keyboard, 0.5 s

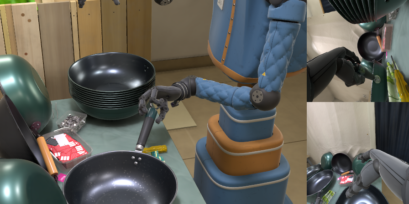R -177 589 1685, 14 64 -75, -94 -15 -30, 96, tips 17 -13 122, 29 106 123, 6 107 125, -18 107 121. L 4 873 1396, -25 35 -90, 82 57 -1, 41, tips 17 -18 123, 26 -75 125, 6 -75 124, -13 -40 66. Camera 1008, 1 51 86, 100 -1 0

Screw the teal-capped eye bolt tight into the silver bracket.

R> w1 L> w1 i7 q9 j24
